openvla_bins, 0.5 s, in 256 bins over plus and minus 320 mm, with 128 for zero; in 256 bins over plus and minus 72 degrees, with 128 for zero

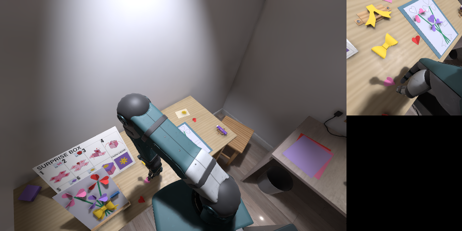R -133 373 858, -45 81 37, 60 -3 80, 3, tips 15 34 125, 16 60 125, 7 44 74. Base. Camera 962, 0 -63 -78

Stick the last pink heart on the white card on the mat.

121 129 140 128 126 125 9 128 128 128 128 128 128 128 128 128 128 128 128
